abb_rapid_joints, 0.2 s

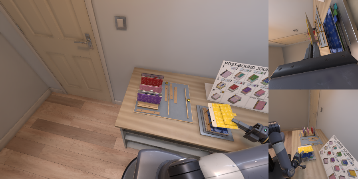R joints 66 72 62 61 106 -57, 410 -326 114, 56 82 -14, 1 -17 -99, 5. Torso joints 511. Base. Camera 15 168 732, 62 14 -77, 22 -97 0
MoveAbsJ [66.2,72.5,62.4,61.1,105.8,-57.3], vmax, fine, tool0;
g_MoveTo 5.1;
Set_torso [510.5];
Set_base [0.0,0.0,0.0];

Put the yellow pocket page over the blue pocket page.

MoveAbsJ [66.1,73.9,61.8,60.9,105.2,-58.1], vmax, fine, tool0;
g_MoveTo 0.0;
Set_base [0.0,-0.1,0.0];
